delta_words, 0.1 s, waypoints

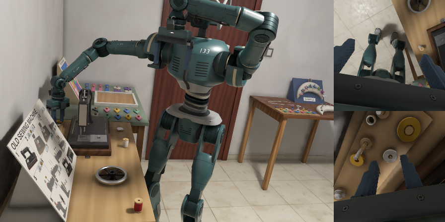R -508 595 1399, 0 100 0, 53 0 85, 37. L 35 155 1006, 0 100 0, -89 0 46, 110. Base. Camera 641, 4 32 95, 99 -13 0

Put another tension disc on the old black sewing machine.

R left 2 down 3 away 2 tipaway 0 L down 1 B500500500
